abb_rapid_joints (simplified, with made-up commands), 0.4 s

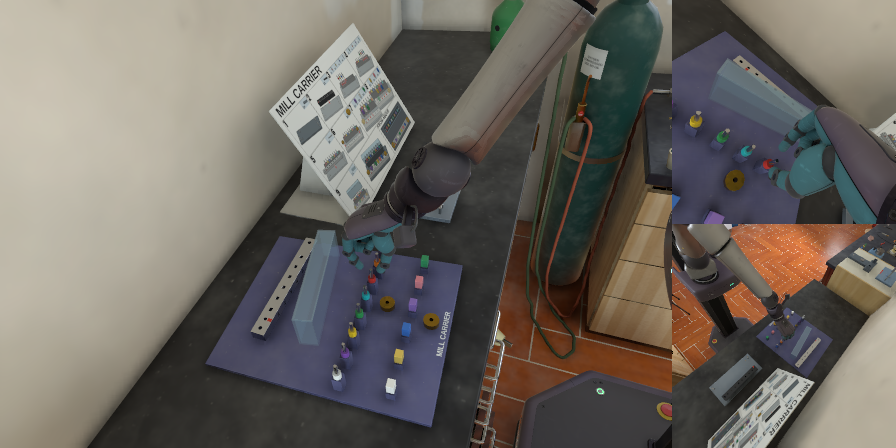R joints 8 42 27 108 72 -19 -76, 573 120 81, 0 0 -100, 100 9 0, 12, tips 15 28 124, 15 66 125, 6 43 75, -10 40 66, -22 40 60. Torso joints 748. Base. Camera 339 593 673, 38 -63 -68, -90 -41 -13
MoveAbsJ [8.3,42.2,26.9,108.1,72.0,-19.2,-76.2], v10, fine, tool0;
g_MoveTo 11.7;
Set_thumb [15.0,27.8,124.4];
Set_index [15.3,65.7,125.2];
Set_middle [6.0,43.3,74.6];
Set_ring [-9.5,40.0,66.1];
Set_little [-21.7,39.6,59.6];
Set_torso [748.3];
Set_base [0.0,0.0,0.0];

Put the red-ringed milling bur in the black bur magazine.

MoveAbsJ [9.8,45.5,28.2,108.0,64.5,-20.7,-71.1], v40, fine, tool0;
g_MoveTo 11.6;
Set_thumb [15.1,27.6,124.4];
Set_index [14.6,65.3,125.2];
Set_middle [5.9,43.3,74.8];
Set_ring [-9.5,40.0,65.9];
Set_little [-21.6,39.6,59.7];
Set_base [-0.2,-0.1,0.0];
